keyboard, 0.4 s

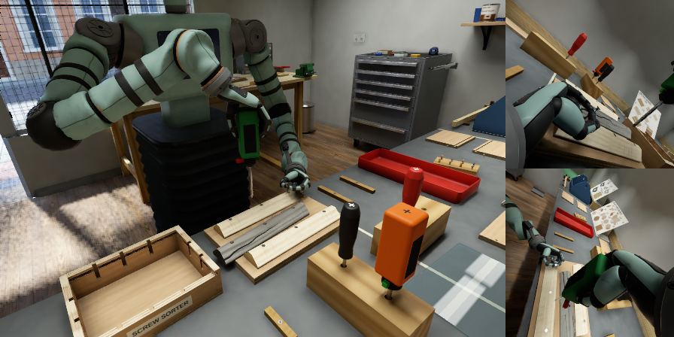R -21 207 620, 1 100 10, 100 -1 3, 37, tips 10 15 104, 17 64 105, 3 67 105. L 71 391 692, -68 -2 -74, -74 2 68, 0, tips 15 -33 90, 16 -44 91, 6 -38 54. Base. Camera 1251, -2 43 90, 100 5 0

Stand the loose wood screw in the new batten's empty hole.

R> x15 thumb -1 0 0 middle 1 -1 0 L> d2 f3 w1
